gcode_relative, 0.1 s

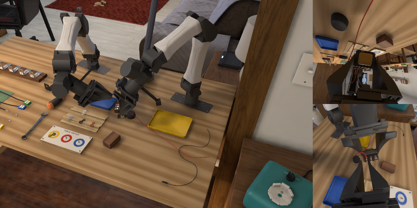R 367 63 154, -32 74 -59, 86 49 14, 16. L 361 126 100, 40 -53 -75, 87 48 13, 51. Camera 1044 658 859, -67 -37 -65, -50 87 2

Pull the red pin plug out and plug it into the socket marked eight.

T1 G91 G1 X-2.4 Y6.0 Z-5.3 A0.0 B0.4 C-0.3 S16.3
T2 G91 G1 X0.0 Y0.0 Z0.0 A0.0 B0.0 C0.0 S40.8
